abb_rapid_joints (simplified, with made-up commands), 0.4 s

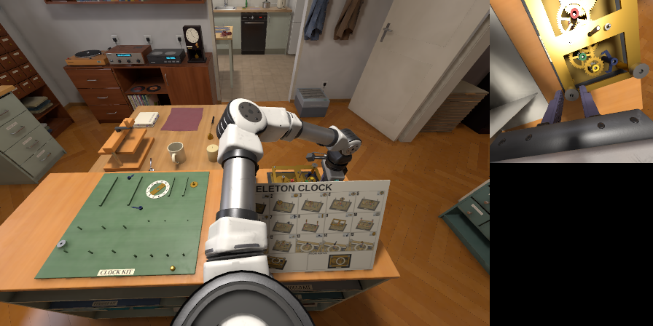R joints -5 106 114 90 74 67 -161, 695 -326 77, 1 0 -100, 99 -13 1, 31. Torso joints 669. Base. Camera 251 -2 663, 70 -2 -71, -3 -100 0
MoveAbsJ [-4.6,105.6,114.1,90.0,73.7,66.6,-161.1], v10, fine, tool0;
g_MoveTo 31.4;
Set_torso [669.4];
Set_base [0.0,0.0,0.0];

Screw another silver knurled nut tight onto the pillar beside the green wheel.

MoveAbsJ [-4.5,105.8,114.5,90.0,73.5,66.3,-165.2], v10, fine, tool0;
g_MoveTo 16.4;
Set_base [0.0,-0.1,0.0];
